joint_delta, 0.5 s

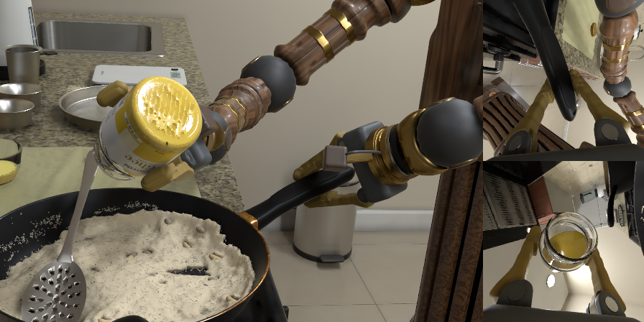R joints 45 28 138 70 51 -14 -57, 730 -197 208, 88 36 31, -1 66 -75, 73. L joints 96 6 58 81 -7 -22 5, 457 -159 88, -9 -82 -57, -4 -57 82, 19. Torso joints 481. Camera 1146 225 415, -76 -55 -36, -61 79 7

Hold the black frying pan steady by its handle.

R512511471498541483597490 L504496495500500500504481
